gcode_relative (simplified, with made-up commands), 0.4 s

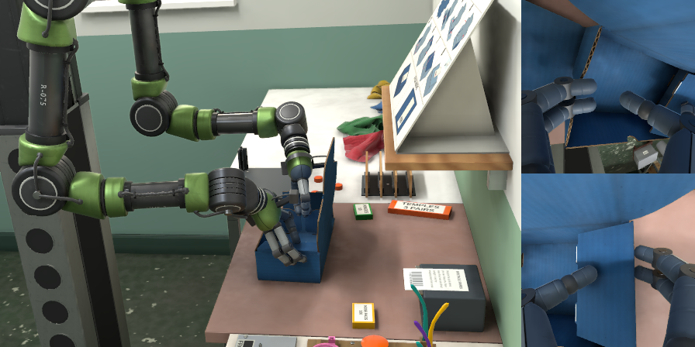R 441 -78 67, 55 10 -83, 2 -99 -11, 39, tips 0 -20 127, 12 37 144, -12 36 139. L 440 80 65, 10 -32 -94, 20 -92 34, 24, tips 0 21 130, 12 -20 131, -12 -20 131. Base. Camera 599 -1331 776, -17 91 -39, 99 15 -7

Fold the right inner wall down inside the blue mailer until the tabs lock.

T1 G91 G1 X4.0 Y-0.4 Z-14.6 A-3.1 B-7.5 C-1.8 S18.6
T1 M100 (thumb) 0.0 3.4 -1.1
T1 M100 (index) 0.0 -4.2 -3.1
T1 M100 (middle) 0.0 -3.7 -2.7
T2 G91 G1 X0.1 Y-0.4 Z0.2 A0.0 B0.0 C0.0 S28.3
